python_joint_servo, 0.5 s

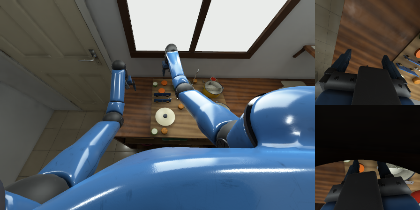R joints 5 50 53 1 -96 -3, 724 -268 134, 12 0 -99, -3 -100 0, 53. L joints -14 40 70 0 -110 14, 634 74 126, 0 0 -100, 0 -100 0, 94. Torso joints 665. Base. Camera 95 -17 774, 48 -13 -87, -25 -97 0
right.servo_j([0.085, 0.868, 0.923, 0.011, -1.668, -0.054])
right.gripper.move(0.053)
left.servo_j([-0.251, 0.697, 1.228, 0.000, -1.925, 0.251])
left.gripper.move(0.094)
torso.move(0.665)
base.move(0.000, 0.000, 0.000)

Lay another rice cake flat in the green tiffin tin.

right.servo_j([-0.074, 0.815, 0.939, -0.002, -1.615, -0.002])
left.servo_j([-0.251, 0.698, 1.225, 0.000, -1.924, 0.252])
